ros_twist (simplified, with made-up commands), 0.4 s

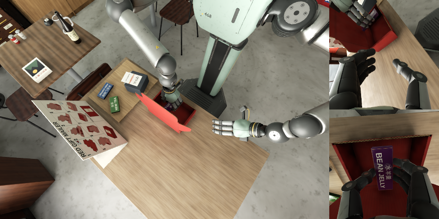R 475 3 119, 2 7 -100, -2 100 7, 37, tips 0 -28 144, 23 27 147, 0 27 146, -23 27 147. L 439 270 173, 19 -72 -67, -70 38 -61, 40, tips 0 30 145, 23 -28 147, 0 -28 146, -23 -28 147. Base. Camera 729 229 894, -24 -28 -93, -64 77 -6

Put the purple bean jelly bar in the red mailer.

right_twist: {linear: {x: 0.025, y: 0.094, z: -0.122}, angular: {x: -0.13, y: 0.04, z: 0.02}}
right_gripper: {position: 0.022}
right_thumb: {thumb_x: 0.000, thumb_y: 0.000, thumb_z: 0.000}
right_index: {index_x: 0.000, index_y: 0.000, index_z: 0.000}
right_middle: {middle_x: 0.000, middle_y: 0.000, middle_z: 0.000}
right_ring: {ring_x: 0.000, ring_y: 0.000, ring_z: 0.000}
left_twist: {linear: {x: 0.000, y: 0.002, z: -0.001}, angular: {x: 0.00, y: 0.00, z: 0.00}}
left_gripper: {position: 0.040}
left_thumb: {thumb_x: 0.000, thumb_y: 0.000, thumb_z: 0.000}
left_index: {index_x: 0.000, index_y: 0.000, index_z: 0.000}
left_middle: {middle_x: 0.000, middle_y: 0.000, middle_z: 0.000}
left_ring: {ring_x: 0.000, ring_y: 0.000, ring_z: 0.000}
cmd_vel: {linear: {x: 0.000, y: 0.000}, angular: {z: 0.000}}
